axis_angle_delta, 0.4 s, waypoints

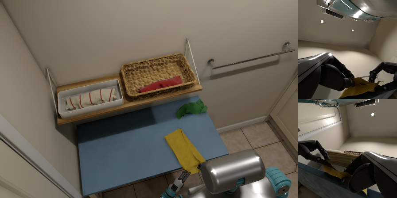R 346 -58 -14, 66 73 -17, 12 13 98, 0, tips 16 42 122, 21 57 125, 5 57 124. L 327 32 14, 53 -85 -7, -4 6 -100, 0, tips 15 -39 125, 22 -51 126, 3 -45 124. Base. Camera -85 346 1386, 60 -14 -79, -27 -96 -3

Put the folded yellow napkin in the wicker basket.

right position: 0.1 -1.2 -0.1; rotation: -0.80 -0.20 -0.56 0.1; gripper: 0.4; thumb: -0.1 -0.3 0.1; index: 0.0 -0.1 0.0; middle: 0.0 0.1 0.1
left position: 0.0 0.1 0.0; gripper: 0.0; thumb: 0.5 -4.0 -2.3; index: -0.5 2.9 -1.6; middle: 0.2 0.9 -0.5
base: 0.0 0.0 0.0
